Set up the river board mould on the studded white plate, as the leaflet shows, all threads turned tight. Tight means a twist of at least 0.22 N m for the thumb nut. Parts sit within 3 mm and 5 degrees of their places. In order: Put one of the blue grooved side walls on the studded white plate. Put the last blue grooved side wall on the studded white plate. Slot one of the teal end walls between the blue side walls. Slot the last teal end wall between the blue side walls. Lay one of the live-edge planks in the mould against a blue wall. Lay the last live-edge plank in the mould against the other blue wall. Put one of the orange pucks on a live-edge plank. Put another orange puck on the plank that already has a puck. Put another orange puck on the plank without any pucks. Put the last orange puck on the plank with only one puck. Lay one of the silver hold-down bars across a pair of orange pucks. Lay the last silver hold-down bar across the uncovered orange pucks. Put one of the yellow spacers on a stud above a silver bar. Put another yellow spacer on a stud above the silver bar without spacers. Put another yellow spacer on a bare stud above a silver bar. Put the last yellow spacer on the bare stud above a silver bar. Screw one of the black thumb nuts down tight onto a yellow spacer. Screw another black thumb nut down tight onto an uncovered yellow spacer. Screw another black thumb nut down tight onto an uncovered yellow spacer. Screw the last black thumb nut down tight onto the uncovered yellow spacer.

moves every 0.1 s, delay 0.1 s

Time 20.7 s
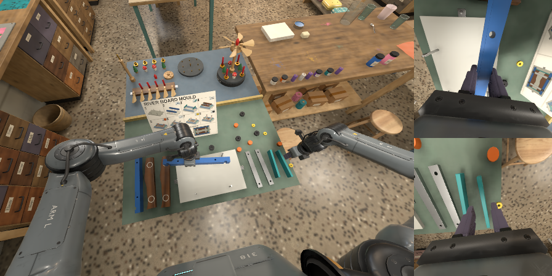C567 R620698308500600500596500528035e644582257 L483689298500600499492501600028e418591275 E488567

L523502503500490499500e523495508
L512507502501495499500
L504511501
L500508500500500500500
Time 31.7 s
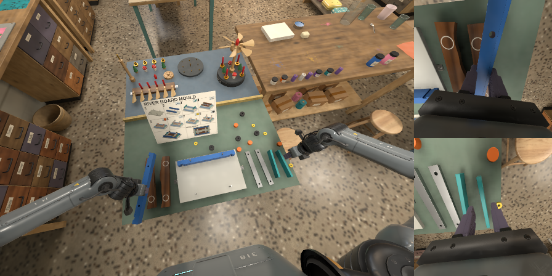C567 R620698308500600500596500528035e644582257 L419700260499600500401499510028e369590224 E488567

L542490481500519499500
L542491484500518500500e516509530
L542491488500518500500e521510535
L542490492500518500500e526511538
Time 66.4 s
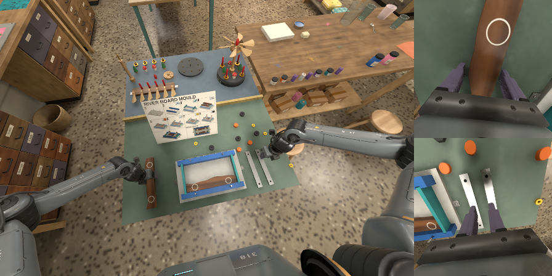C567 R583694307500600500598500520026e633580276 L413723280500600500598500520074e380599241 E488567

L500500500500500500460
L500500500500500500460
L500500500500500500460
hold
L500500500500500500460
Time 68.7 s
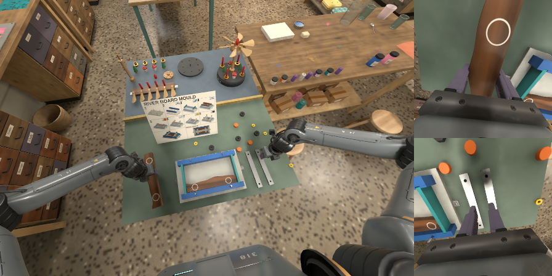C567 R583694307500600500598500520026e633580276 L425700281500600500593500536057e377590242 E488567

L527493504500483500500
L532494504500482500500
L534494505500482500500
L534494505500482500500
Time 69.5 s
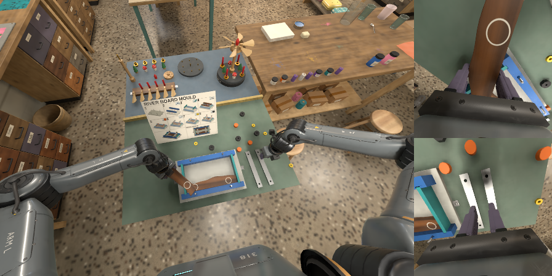C567 R582695307500600500598500520026e633580276 L452695285500600500560500580057e391596256 E488567

L535494504500482500500e526495523
L534493505500482500500e528493523
L534493506500482500500e529492522
L535494505500481500500e530493520
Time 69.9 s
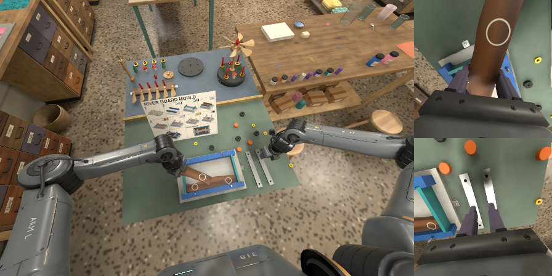C567 R583694307500600500598500520026e633580276 L468692288500600500535500593057e402595265 E488567

L535494505500481499500e532491519
L534494504500482499500e531493516
L533494505500482500500e530496513
L531495504500482500500e530494512
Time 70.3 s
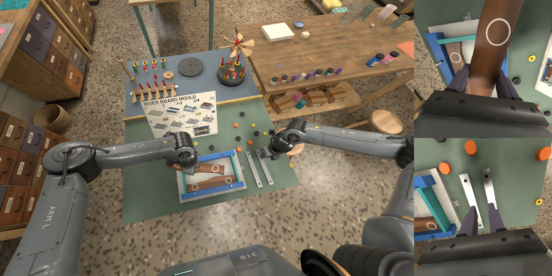C567 R583694307500600500598500520026e633580276 L481690289500600500511500599057e416592274 E488567

L525497504500482500500e523497508
L518501503500484500500e517503504
L517509502500490499500
L518517502500496499500
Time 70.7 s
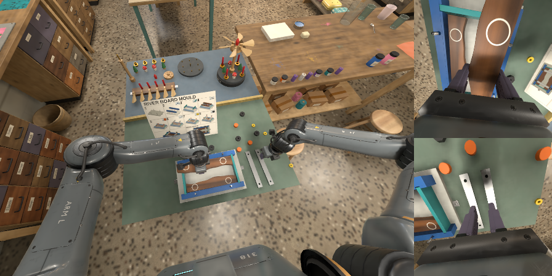C567 R582694307500600500598500520026e633580276 L493690291500600500482500598057e427592277 E488567

L512525501
L505529501501500500500
L501525501
L500518500
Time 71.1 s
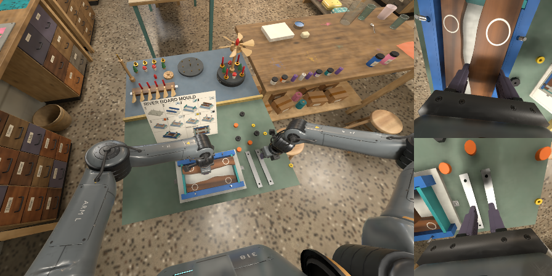C567 R583694307500600500598500520026e633580276 L498701292500600500480500598057e434598277 E488567

L500509500
hold
hold
hold
L500504501
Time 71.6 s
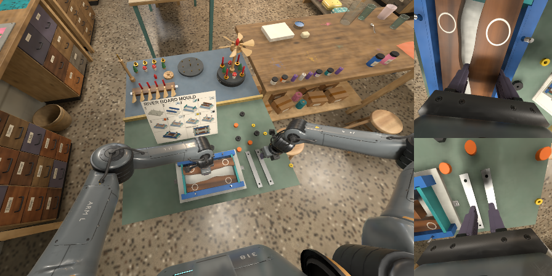C567 R582694307500600500598500520026e633580276 L498705292500600500480500598057e435601276 E488567

L500509501500499500500
L500511500
L500509500
L500505500
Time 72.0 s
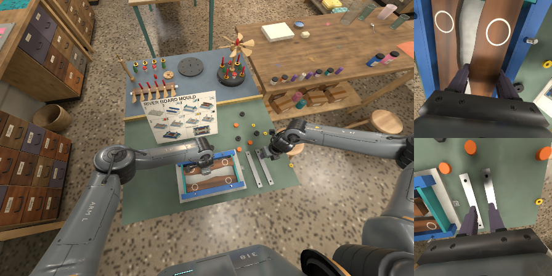C567 R583694307500600500598500520026e633580276 L498708292500600500479500598057e436603275 E488567

hold
hold
L500504500
L500510500
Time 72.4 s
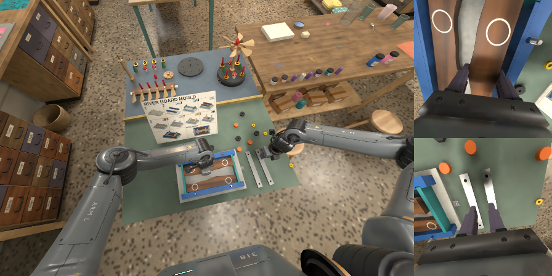C567 R583694307500600500598500520026e633580276 L498710292500600500479500598057e436604275 E488567

L501515500
L501518500e508506498
L500516500e507505498
L500510501500500500510
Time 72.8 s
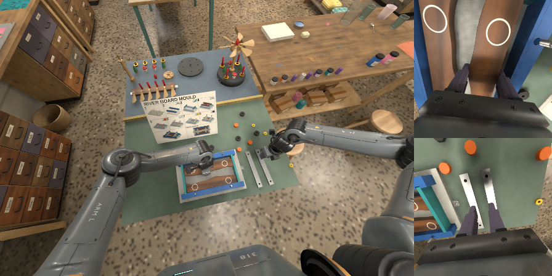C567 R583694307500600500598500520026e633580276 L498716292500600500479500598057e439607273 E488567

L499505500500500500507
hold
hold
hold
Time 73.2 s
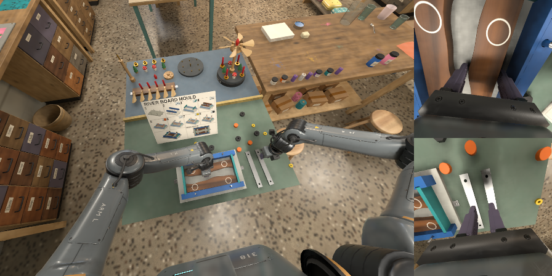C567 R582695307500600500598500520026e633580276 L498719292500600500479500598066e440608273 E488567

hold
hold
hold
L500495500
L500490500
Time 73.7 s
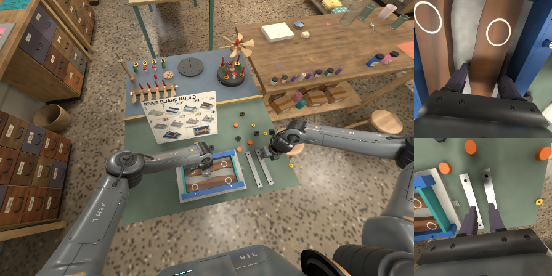C567 R583695307500600500598500520026e633580276 L498719292500600500479500598064e440608273 E488567

L500485497
L500483492500500500460
L502488482500500500460
L504496474500500500460
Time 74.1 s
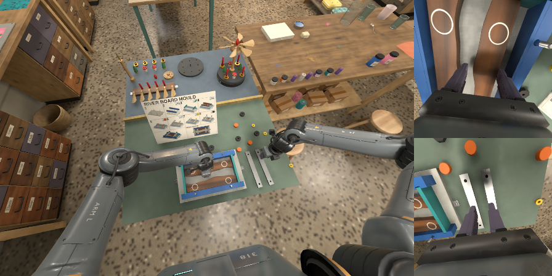C567 R583695307500600500598500520026e633580276 L498713289500600500479500598064e437606274 E488567

L504501477
L503501486
L502500495499500500460
L501501499500500500461
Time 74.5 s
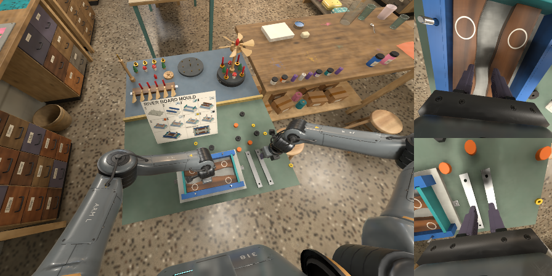C567 R583695307500600500598500520026e633580276 L500712281500600500479500598032e435607273 E488567

L500506500
L499511500
L499513502
L499512506
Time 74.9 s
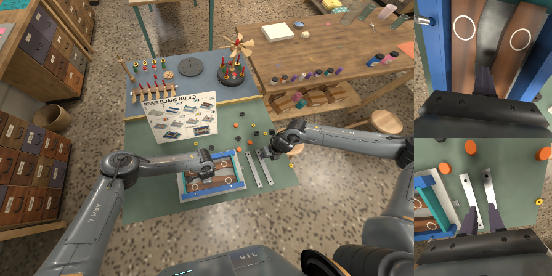C567 R583695307500600500598500520026e633580276 L499716281500600500479500598000e436609272 E488567

L498507510
L498502513
L497500513e504495504
L498499511
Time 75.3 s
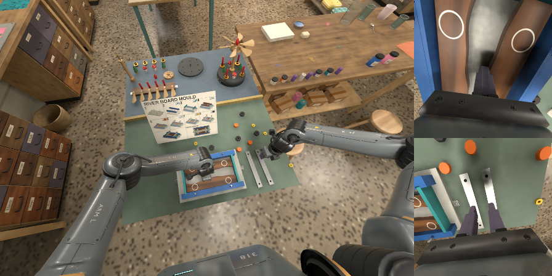C567 R582695307500600500598500520026e633580276 L499718285500600500479500598000e437610272 E488567

L499499507
hold
L500499498
L501498496
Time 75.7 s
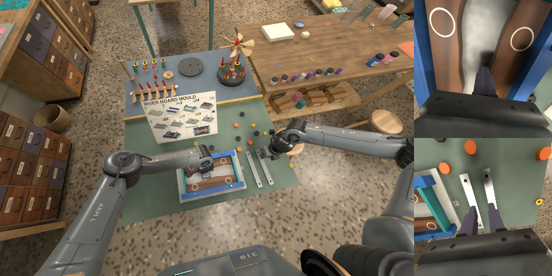C567 R583694307500600500598500520026e633580276 L498718288500600500479500598000e438608273 E488567

L501499496
hold
hold
hold
L499495500
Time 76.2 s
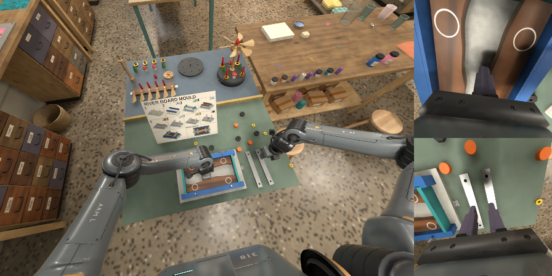C567 R583694307500600500598500520026e633580276 L499718286500600500479500598000e438608273 E488567

L499489499
L498480498
L497472497
L497467497
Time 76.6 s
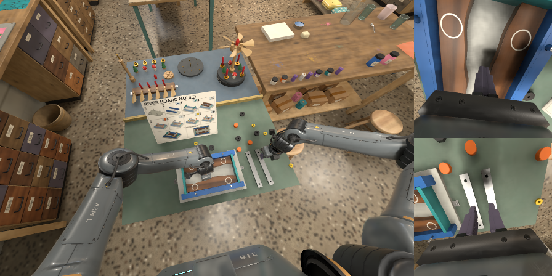C567 R583694307500600500598500520026e633580276 L498714286500600500479500598000e435606274 E488567

L497469497
L498477498
L499486499
L500494499
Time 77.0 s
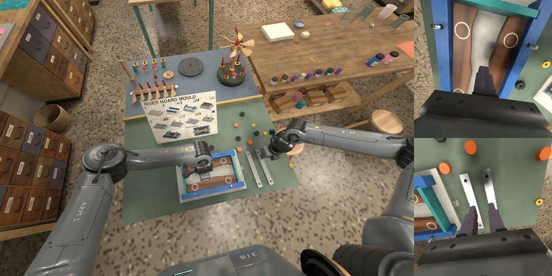C567 R583694307500600500598500520026e633580276 L497700285500600501479499598000e431600275 E488567

hold
hold
B500500501
B500498510
B500494527
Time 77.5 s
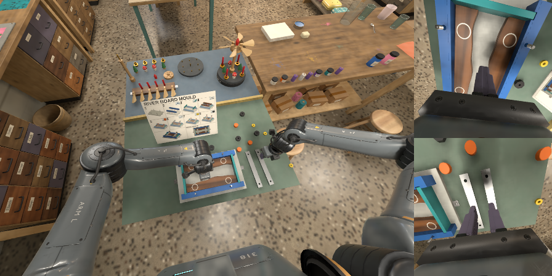C567 R583694307500600500598500520026e633580276 L497698284500600500479500598000e430599276 E488567

B500490544
B499487555
B499486558
B500487553
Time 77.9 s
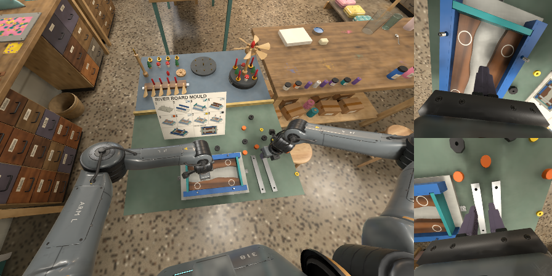C567 R582694307500600500598500520026e633580276 L497698285500600500479500598000e430599275 E488567

B500490541
B500495524
hold
hold
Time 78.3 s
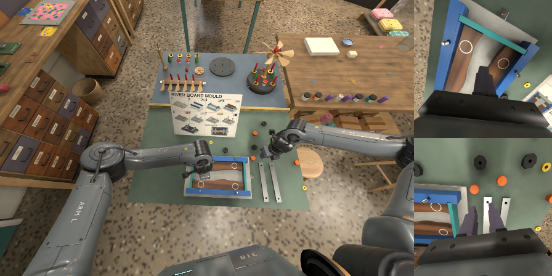C567 R582694307500600500598500520026e632580277 L497698285500600500479500598000e430599275 E488567

hold
hold
hold
R504504503500502500522 L493500500
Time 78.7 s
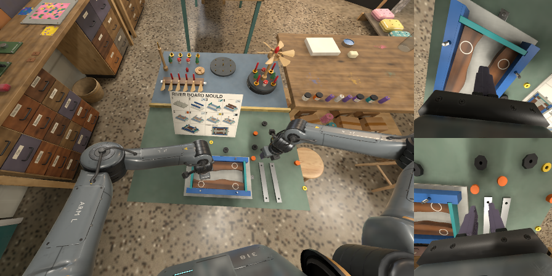C567 R583694307500600500598500520026e633580276 L497698284500600500479500598000e430599276 E488567

R509509506500504500500 L483499499
R515517511500507500500 L469498499
R522524516500510500500 L457497499
R525527519500512500500 L450497499
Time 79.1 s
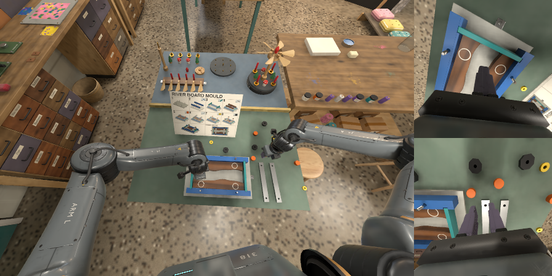C567 R586699310500600500599500514028e632581276 L489698284500600500479500598000e423598274 E488567

R524525518500512500500 L448497498e454488483
R518519513500508500500 L447497498e457486481
R511512508501505500500 L447497499e459487478
R505505504 L447497499e460487475
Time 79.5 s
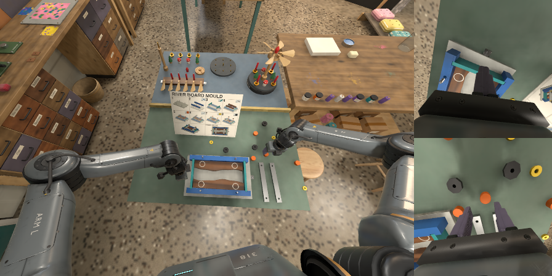C567 R596708316500600500600500499048e630586278 L470696284500600501479500598000e403593267 E488567

R501501501 L448497499
R500500501500500500500 L450497498
R500500500 L454498498
L466498499
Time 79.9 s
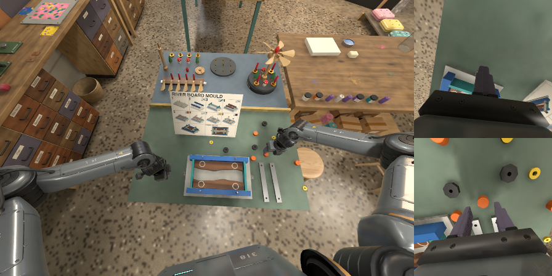C567 R598711318500600500600500496048e630587278 L444695283500600500479500598000e387588255 E488567

L479499500
L491500500
hold
hold
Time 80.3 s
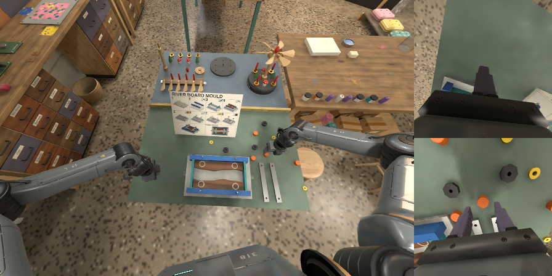C567 R598711318500600500600500496048e630587278 L433694282500600500479500598000e380586248 E488567

hold
hold
R500506500
R500513500
R499521499
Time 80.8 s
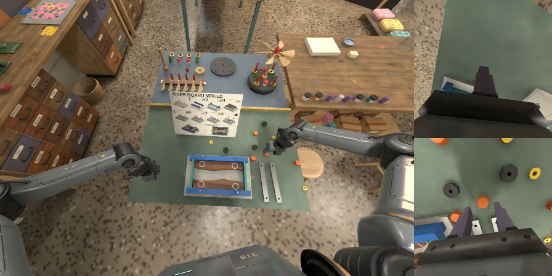C567 R598712318500600500600500496048e629587278 L433694282500600500479500598000e380586248 E488567

R500524500
R500522500
R500516500
R500508500
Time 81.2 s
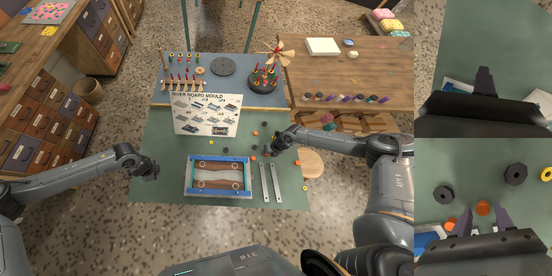C567 R598721318500600500600500496048e625593281 L433694282500600500479500598000e380586248 E488567

hold
hold
R500500500500500500460
R500500500500500500460
R500500500500500500460
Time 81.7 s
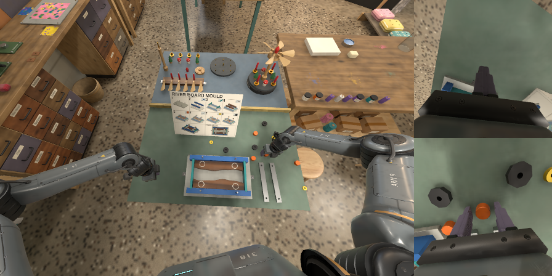C567 R598723318500600500600500496048e624594281 L433694282500600500479500598000e380586248 E488567

hold
R500500500500500500464
hold
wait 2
R500493500
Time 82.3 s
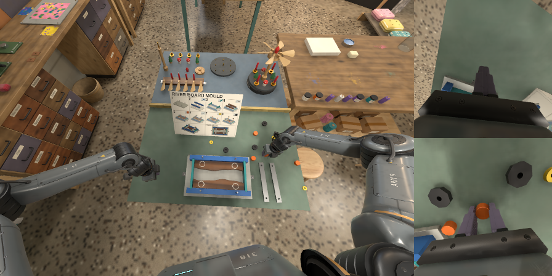C567 R598723318500600500600500496029e624594281 L433694282500600500479500598000e380586248 E488567

R499484500
R493472498e510482496
R485465494e511478496
R472468490
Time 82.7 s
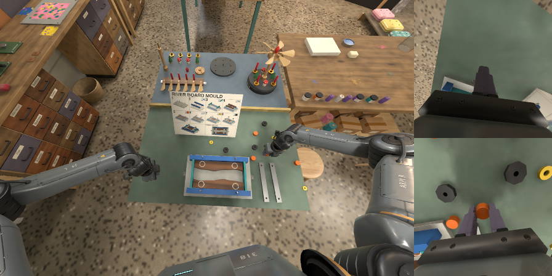C567 R596716317500600500600500496029e627590280 L433695282500600500479500598000e380586248 E488567

R461477485
R454484483 L499499500
R452488483
R452489483
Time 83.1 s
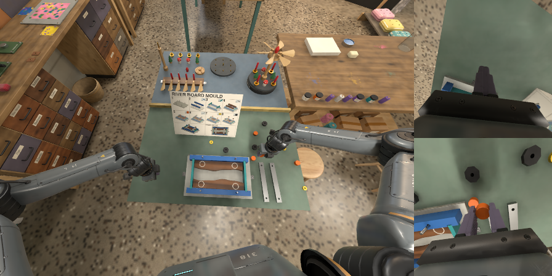C567 R581705311500600500600500496029e627586281 L433694282500600500479500598000e380586248 E488567

R452490482
R452490482e476504519
R453491482e472504520
R459496485e471507518
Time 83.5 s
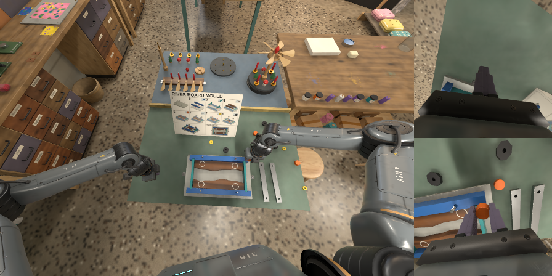C567 R559700304500600500600500496029e618588288 L433694282500600500479500598000e380586248 E488567

R466504488e474510514
R478516491e480514508
R490525495e486515503
R498524499
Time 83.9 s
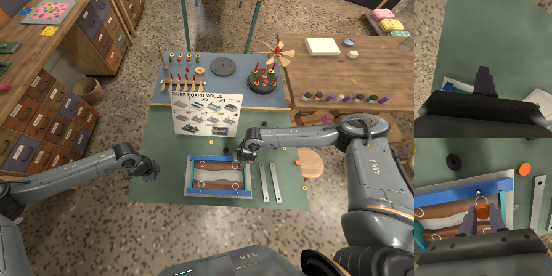C567 R544702298500600500600500496029e607592294 L433694283500600500479500598000e380586248 E488567

R500517500
R500509500
hold
hold
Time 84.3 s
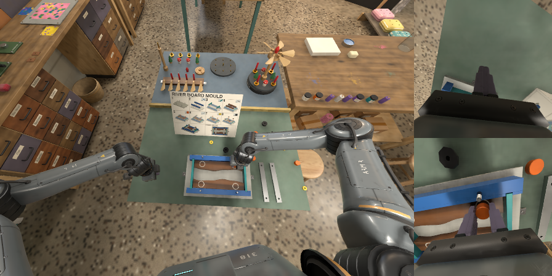C567 R544710297500600500600500496029e604597294 L433694282500600500479500598000e380586248 E488567

hold
R500503500
R500507500
R500508500
R500507500500500500519
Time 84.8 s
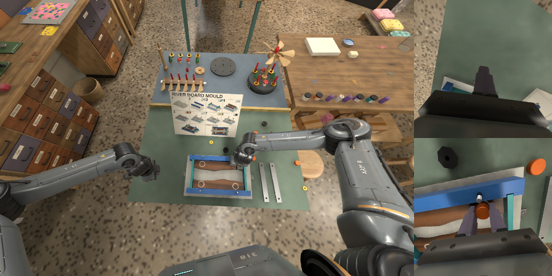C567 R544712298500600500600500496029e604598294 L433694282500600500479500598000e380586248 E488567

R500504500
hold
hold
hold
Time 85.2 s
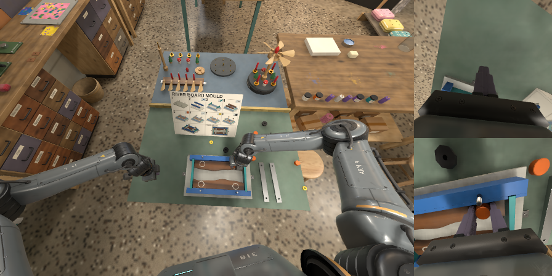C567 R544713298500600500600500496039e603599294 L433694282500600500479500598000e380586248 E488567

hold
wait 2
R500493500
R501485501
R504473506
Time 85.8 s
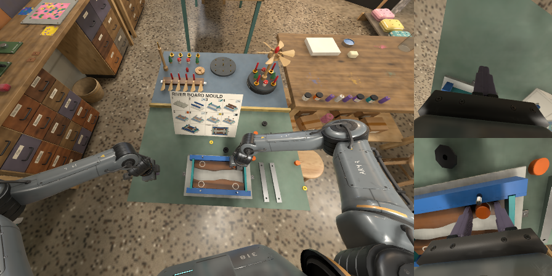C567 R544712297500600500600500496048e603598294 L433694282500600500479500598000e380586248 E488567

R509465512
R517472524
R525486534
R529498540
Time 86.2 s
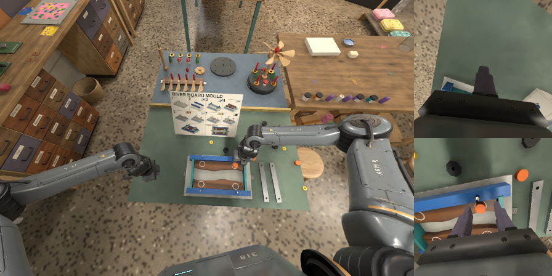C567 R546701302500600500600500496048e609590293 L433694282500600500479500598000e380586248 E488567

R530506541e506493498
R530509541
R530509542
R530509541
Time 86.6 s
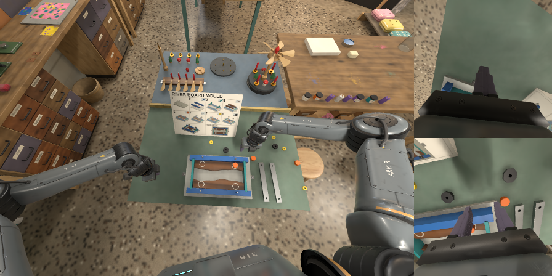C567 R561701321500600500600500496048e613587292 L433694282500600500479500598000e380586248 E488567

R529509541
R530509541
R530509540
R528509539
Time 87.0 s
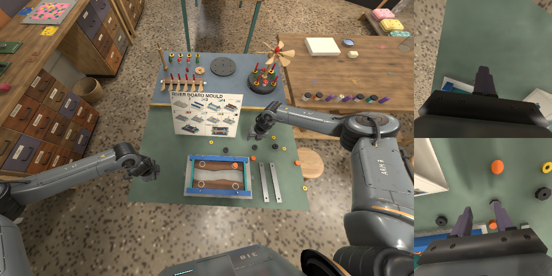C567 R573705338500600500600500496048e609589294 L433694282500600500479500598000e380586248 E488567

R525508536
R517509524
R509510511
R504507504
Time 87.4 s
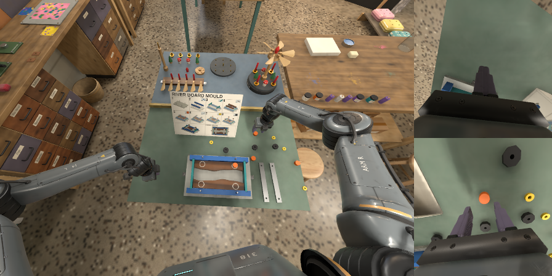C567 R585709354500600500600500496048e600594297 L433694283500600500479500598000e380586248 E488567

hold
hold
hold
R500506500
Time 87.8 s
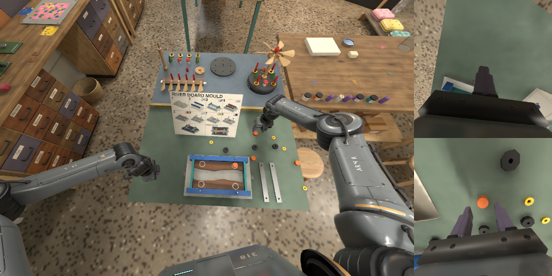C567 R586711355500600500600500496048e598595298 L433694283500600500479500598000e380586248 E488567

R500513500
R499520498
R499524499
R500522500
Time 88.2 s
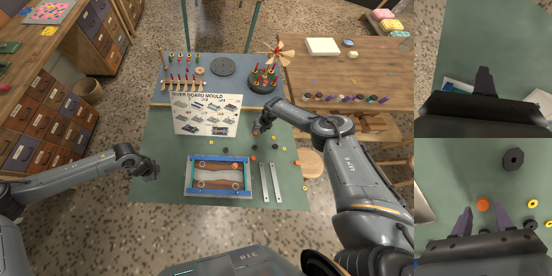C567 R586716355500600500600500496048e594599297 L433694282500600500479500598000e380586248 E488567

R500516500
R500508500
hold
hold
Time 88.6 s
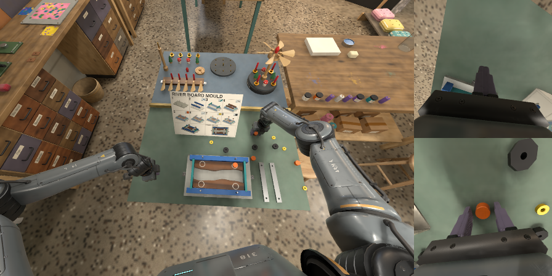C567 R586723355500600500600500496048e588606297 L433694282500600500479500598000e380586248 E488567

R500500500500500500460
R500500500500500500460
R500501500500500500460
hold
R500500500
R500500500500500500461
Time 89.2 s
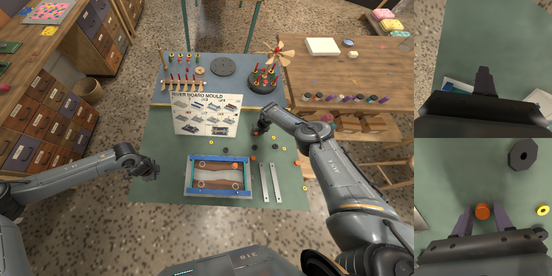C567 R586724355500600500600500496038e587606297 L433694282500600500479500598000e380586248 E488567

hold
R500500500
hold
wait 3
R500493500
